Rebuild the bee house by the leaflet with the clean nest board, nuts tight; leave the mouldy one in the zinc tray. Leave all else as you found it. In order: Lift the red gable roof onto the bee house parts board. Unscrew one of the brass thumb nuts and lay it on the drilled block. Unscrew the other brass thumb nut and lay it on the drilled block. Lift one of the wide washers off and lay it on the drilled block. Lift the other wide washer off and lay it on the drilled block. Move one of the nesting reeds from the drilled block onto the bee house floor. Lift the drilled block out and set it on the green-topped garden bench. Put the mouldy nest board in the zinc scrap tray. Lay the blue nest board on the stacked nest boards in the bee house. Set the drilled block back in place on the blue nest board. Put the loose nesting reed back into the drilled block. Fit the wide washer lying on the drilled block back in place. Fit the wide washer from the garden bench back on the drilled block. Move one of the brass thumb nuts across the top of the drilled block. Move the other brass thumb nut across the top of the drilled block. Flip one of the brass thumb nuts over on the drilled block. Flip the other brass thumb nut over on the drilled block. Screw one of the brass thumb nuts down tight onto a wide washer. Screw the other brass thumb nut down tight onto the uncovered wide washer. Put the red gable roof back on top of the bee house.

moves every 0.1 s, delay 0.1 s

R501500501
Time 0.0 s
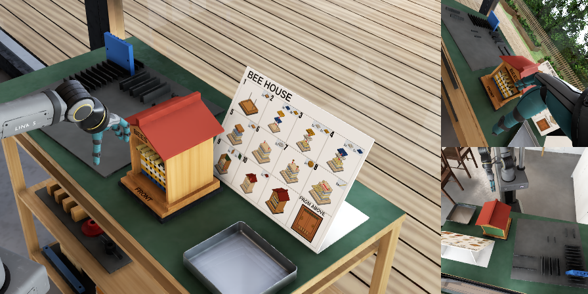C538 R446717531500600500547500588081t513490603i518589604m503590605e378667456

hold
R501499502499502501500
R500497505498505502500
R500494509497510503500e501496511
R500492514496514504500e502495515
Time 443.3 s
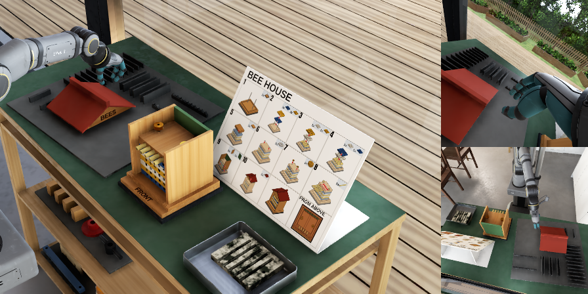C538 R429735635479596521572501569027t513520605i518560605m503560606e385677537

R463524556505498504500
R471529543504499503500
R482530527
R492523512502500501500
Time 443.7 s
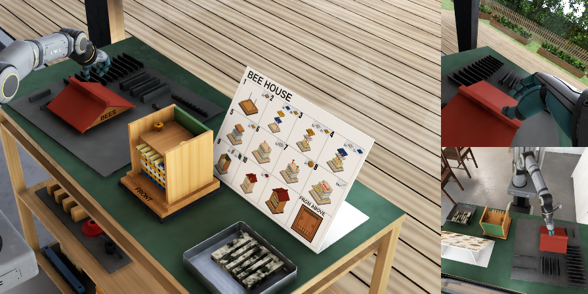C538 R415744655474593525570501571028t513519605i518560605m503560606e385686550

hold
hold
hold
hold
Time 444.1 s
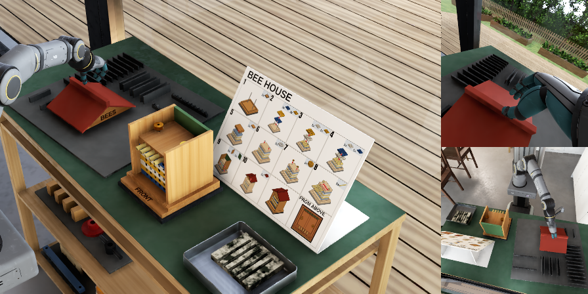C538 R413750658473593526570500571028t513519605i518560605m503560606e385689553

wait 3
R501499499
hold
hold
R498509501t500504499i500498499m500498499
R495519502500501500500t501511498i500493499m500496499
R492528504t500504499i500497499m500498499
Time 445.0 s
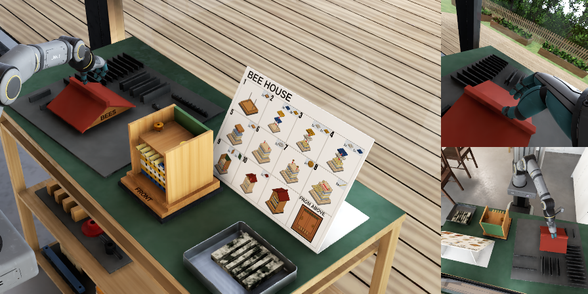C538 R413750658473593526570500571027t513520605i518559605m503559605e385689553

R492527504501501500500t501511498i500493499m500496499
R495520503t499495501i500502501m500501501
Ri500503501m500501501
Rt499492501
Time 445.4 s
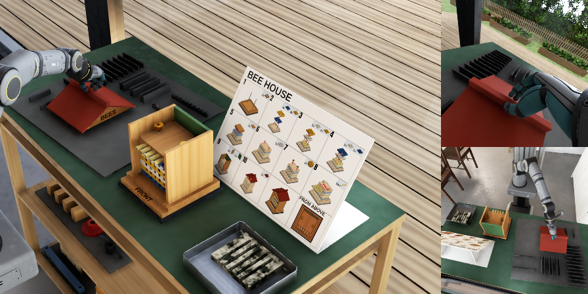C538 R410759659473593527571500570015t514528603i518553604m503556604e383691556

Rt500500501i500498500m500497500
R500499499t500505500i500495500m500495500
Rm500495500
Rt500506500i500495500m500495500
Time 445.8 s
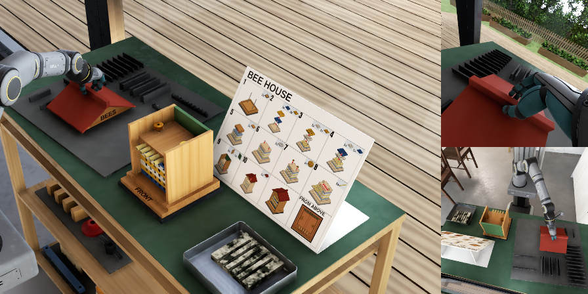C538 R410760660474592527571500570019t513523605i518555605m503555605e383692556

Rt500504500i500495500m500495500
Rt500502500i500495500m500494500
Rt500506498i500496499m500498499
Rt502519492i499488495m500494496
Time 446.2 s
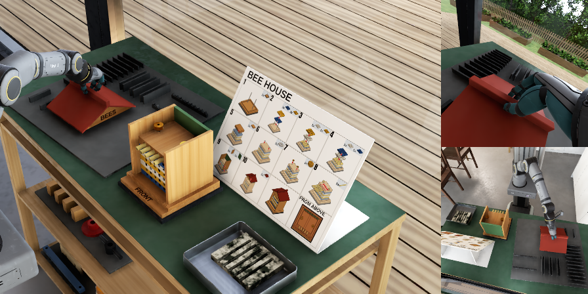C538 R410760660474592527571499570011t513527605i518551606m503550606e383692556

Rt504530485i499482491m501491494
Rt504531484i499480490m501489494
Ri499479490m501488495
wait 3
R501485500
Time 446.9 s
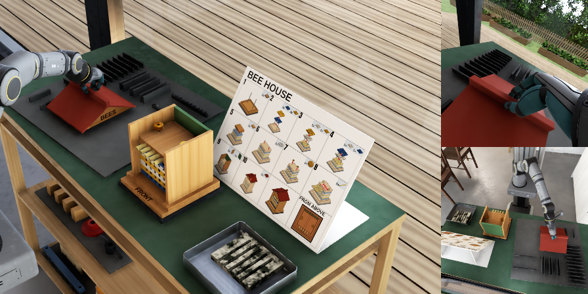C538 R410760660474592527571499570008t513529604i517550605m504550605e383692556

R501470498500501500500
R506456493500506500500
R511451484500512500500
R517455476500517500500
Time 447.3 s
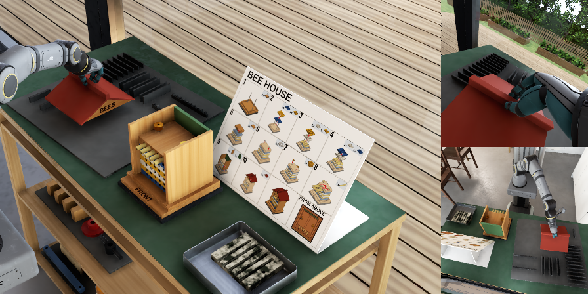C538 R411751659475593528574500568008t513530604i517550605m504550606e382689554

R520459472500521500500
R522463469500523500500
R523464469500524500500
R523465468500524500500
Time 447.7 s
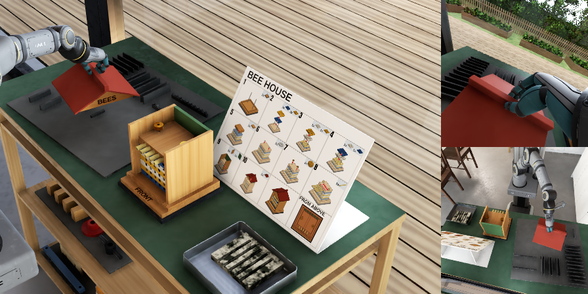C538 R418737649482592534588500547008t513530604i517550605m504550606e376682548

R523465468499524499500
R522465469499524499500
R522465469499524500500
R523465469500524500500
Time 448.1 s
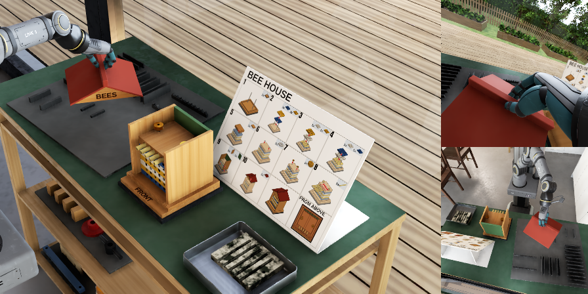C538 R426726639493593537598500520008t513530604i517550605m504550606e372677543

R524466468500524500500
R526469465500524499500
R528472462500525500500
R534477455499526500500
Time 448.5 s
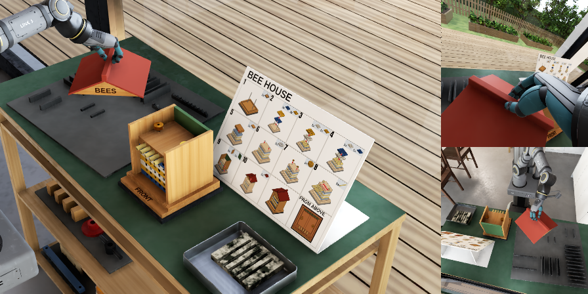C538 R435715628503593538600500491008t513530604i517550605m504550606e370676540

R540483447499527500500
R545491440499526499500
R547496438500525499500t505530485m499487493
R548499437500524500500
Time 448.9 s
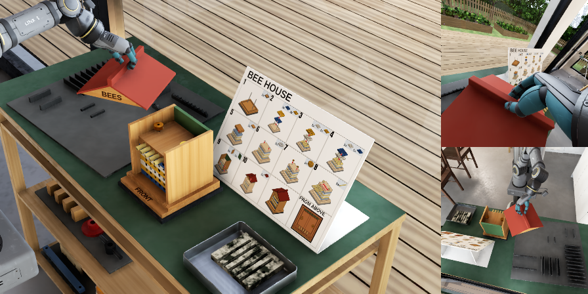C538 R449710610515593534592500461008t513530604i517550605m504550606e371674538

R548501437499524500500
R547501437499524500500m502489494
R545502439499524500500
R539504449500520500500
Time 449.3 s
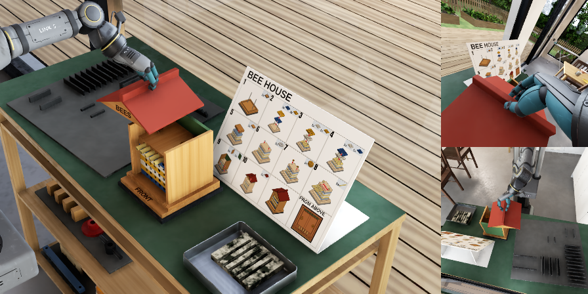C538 R466711588524593528577499436008t514529604i517550605m502549605e375674535

R530506461500515500500
R517505477500509499500
hold
hold
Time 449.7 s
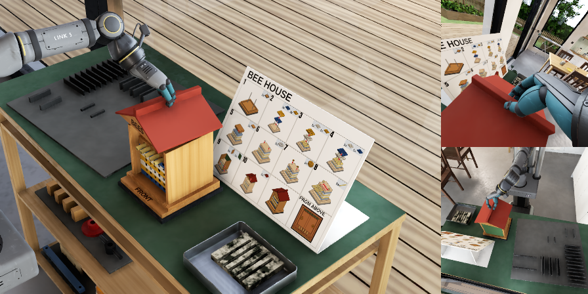C538 R476713575529593524564499423008t514529604i517550605m503549605e379675537

hold
hold
hold
Rt503530485
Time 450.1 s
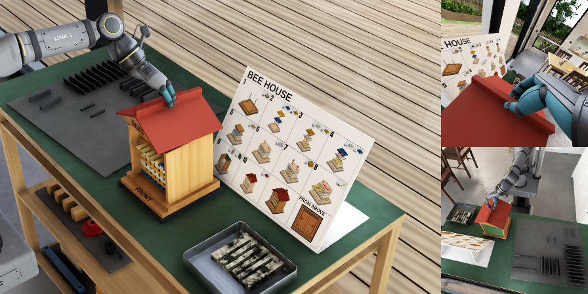C538 R476713575530593523564499423008t514529604i517550605m503549605e379675537

hold
hold
R500502500500496499500
R500506499500493497500
R500507499500493497500
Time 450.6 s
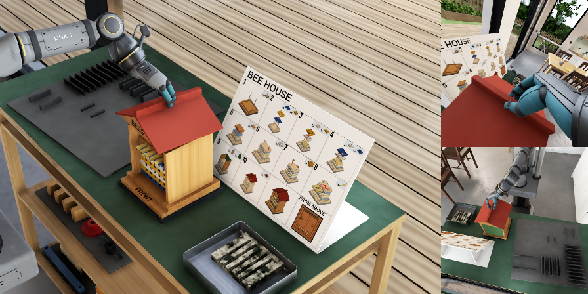C538 R476713575530593524565499424008t514529604i517550605m503549605e379675537

R500504499
R501502499
R501502499
R500503499
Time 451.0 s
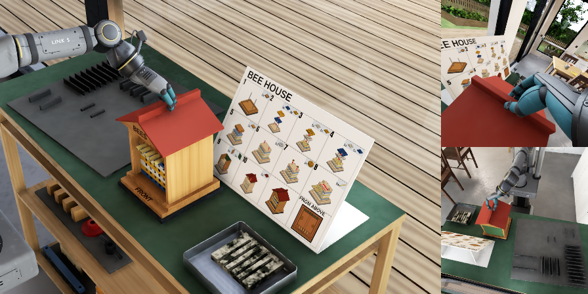C538 R476716575530592525569497428008t514529604i517550605m503549605e378674535

R500502499
hold
R500499499t502530485
R500499499
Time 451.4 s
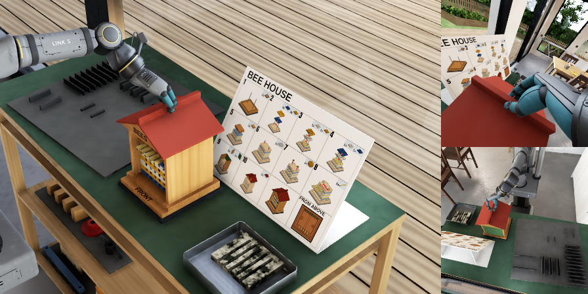C538 R476717575530592525569497428008t514529604i517550605m503549605e378674535

hold
hold
R500500500
R500502500t501523490i500484493m500492496
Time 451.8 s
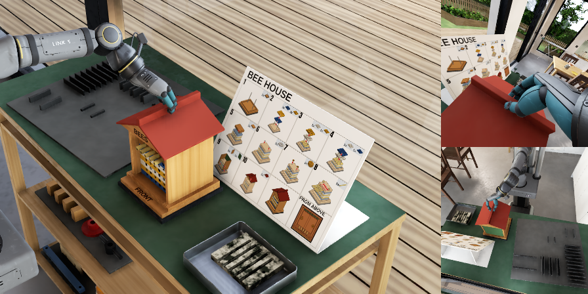C538 R476717575530592525569497428008t513529604i517550605m503550605e378674535

Rt500508497i500494498m500497499
Rt500499500i499500500m500501500
Rt500499500i498501500
R500500499t500499500i499502500m500502500
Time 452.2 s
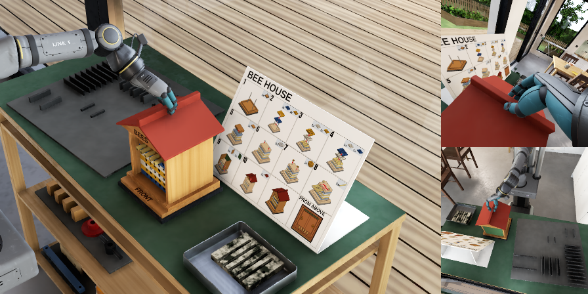C538 R476718575531592525569497428011t513527604i518551606m503551605e378674535

Rt500499500i500502500m500502500
Rt500495500i500506500m500506500
Rt500490500i500509500m500508500
Rt500491500i500507500m500507500
Rt500495500
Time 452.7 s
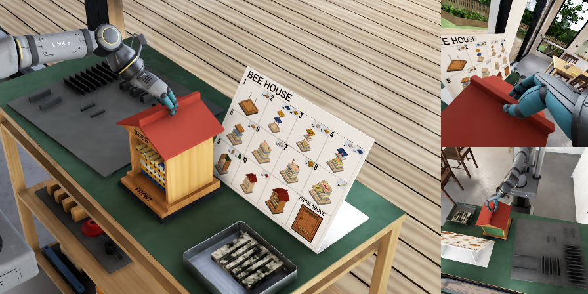C538 R476718575531592525569497428021t513523604i517557606m503556605e378674535

hold
hold
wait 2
R498487498t500495500i500505500m500505500
R493475495t500493500i500508500m500508500
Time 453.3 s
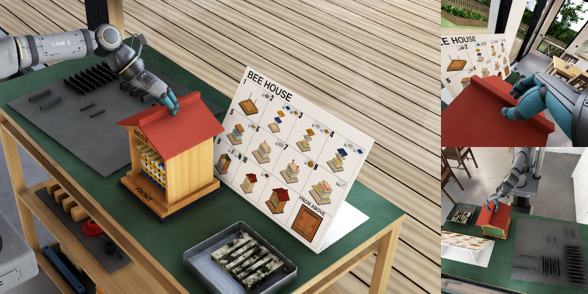C538 R476718575530592525569497428030t513518604i517561606m503560605e378674535

R479466487
R465466480
R454468474
R451470472
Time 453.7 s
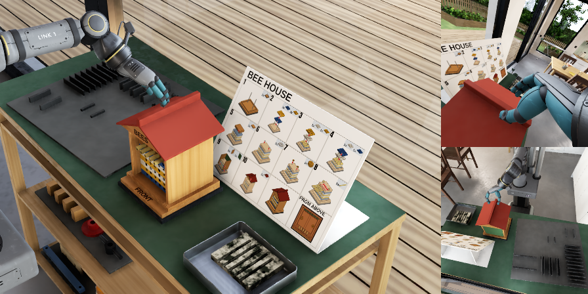C538 R468707570531592526569497428044t513511604i517568606m503568605e374670527

R457475474
R466481480
R479489488499500501500
hold
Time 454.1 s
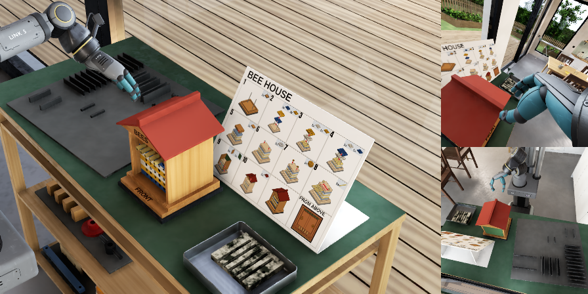C538 R453699562531591526569497428045t513511604i517568606m503568605e370667508

R498499498
hold
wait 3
R502500500
hold
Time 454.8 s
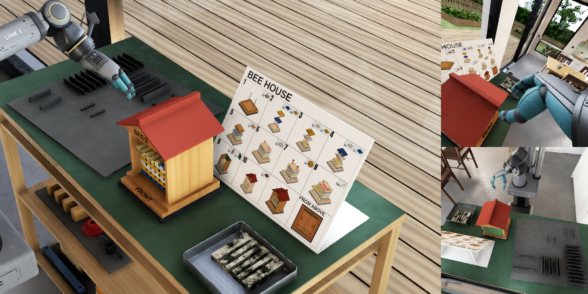C538 R451698561530592525569497428045t513511604i517568606m503568605e369667505

hold
hold
hold
hold
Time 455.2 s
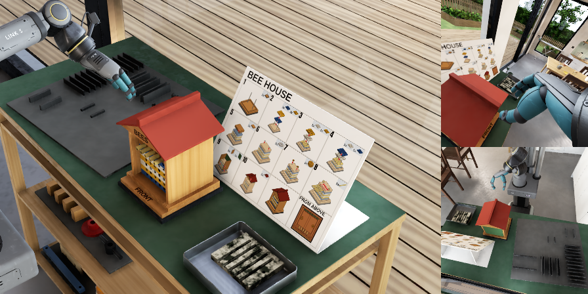C538 R452698561530592525569497428045t513511604i517568606m503568605e369667505

hold
hold
hold
hold
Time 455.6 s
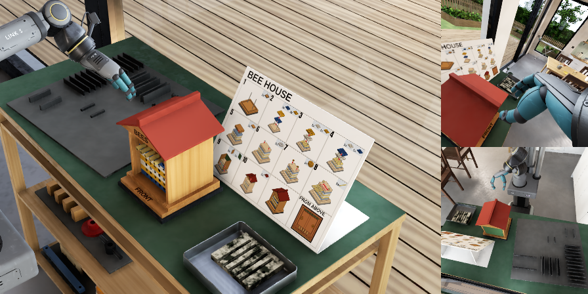C538 R452698561530592525569497428045t513511604i517568606m503568605e369667505

done
